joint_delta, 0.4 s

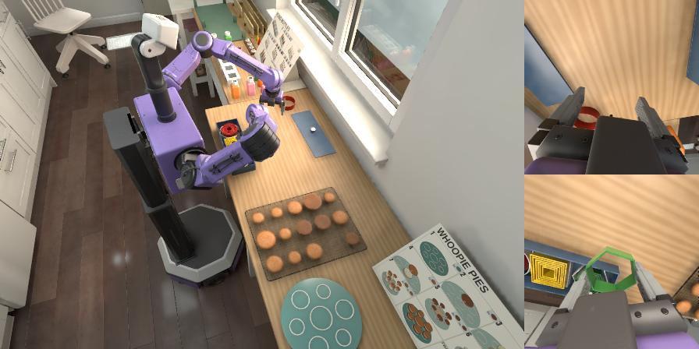R joints 143 29 47 127 -38 -69 70, 369 -101 947, 1 -1 -100, 34 -94 1, 79. L joints 119 22 57 87 -43 -88 -47, 555 112 940, 8 11 -99, -79 62 1, 94. Torso joints 703. Base. Camera -15 -883 1928, 28 53 -80, 89 -46 0

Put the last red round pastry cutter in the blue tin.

R524418561574508579593487 L396478538242451472216501 T499 B500500500
